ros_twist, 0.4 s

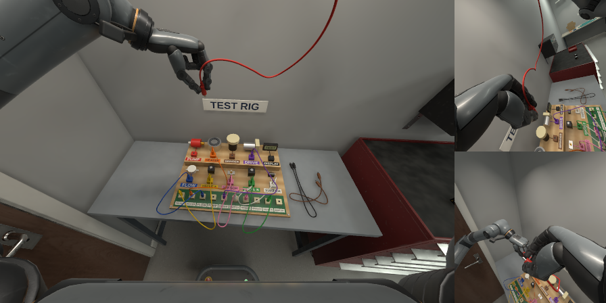R 421 -111 683, -32 57 -75, 84 54 5, 7, tips 17 34 123, 25 58 124, 6 56 124, -14 43 56. L 505 64 466, 1 -30 -95, -48 83 -27, 4, tips 16 -34 123, 24 -56 125, 6 -54 124, -13 -42 57. Base. Head 0 49. Camera 129 0 641, 66 0 -75, 0 -100 0

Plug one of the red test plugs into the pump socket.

right_twist: {linear: {x: -0.030, y: -0.034, z: -0.146}, angular: {x: -0.27, y: -0.22, z: 0.64}}
right_gripper: {position: 0.000}
right_thumb: {thumb_x: 0.000, thumb_y: 0.000, thumb_z: 0.000}
right_index: {index_x: 0.000, index_y: 0.000, index_z: 0.000}
right_middle: {middle_x: 0.000, middle_y: 0.000, middle_z: 0.000}
right_ring: {ring_x: 0.000, ring_y: 0.000, ring_z: 0.000}
left_twist: {linear: {x: 0.031, y: 0.044, z: 0.140}, angular: {x: -0.16, y: -0.38, z: -0.03}}
left_gripper: {position: 0.000}
left_thumb: {thumb_x: 0.000, thumb_y: 0.000, thumb_z: 0.000}
left_index: {index_x: 0.000, index_y: 0.000, index_z: 0.000}
left_middle: {middle_x: 0.000, middle_y: 0.000, middle_z: 0.000}
left_ring: {ring_x: 0.000, ring_y: 0.000, ring_z: 0.000}
cmd_vel: {linear: {x: 0.000, y: 0.000}, angular: {z: 0.000}}
head: {pan: 0.00, tilt: 0.00}
